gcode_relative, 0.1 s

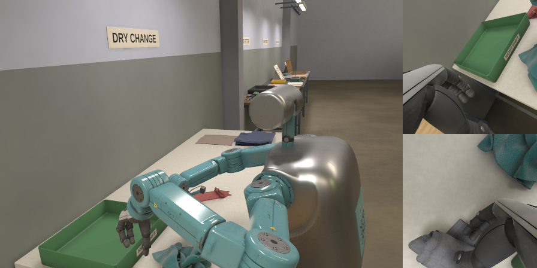R 481 -31 850, 8 -82 -56, -5 56 -83, 30, tips 15 24 124, 21 69 126, 5 70 126. L 348 451 1060, -1 0 -100, -98 21 1, 50, tips 15 -15 125, 21 -79 125, 4 -79 125. Base. Camera -170 957 1539, 50 -82 -26, -86 -51 -5

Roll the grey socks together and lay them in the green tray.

T1 G91 G1 X-0.1 Y3.5 Z8.2 A3.3 B0.0 C-0.1 S29.7
T2 G91 G1 X0.0 Y0.0 Z0.0 A0.0 B0.0 C0.0 S50.0
